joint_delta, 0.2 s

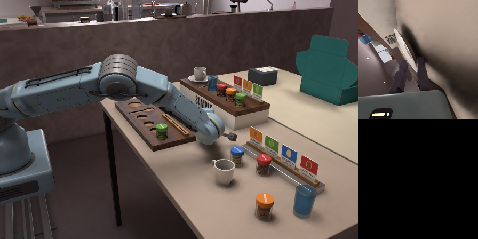R joints 36 69 26 71 34 59 133, 732 -100 16, 43 75 -49, -26 -42 -87, 22. Torso joints 527. Base. Camera 181 -977 542, 40 81 -42, 89 -45 0

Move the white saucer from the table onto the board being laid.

R496500500500504495502500 B500500500
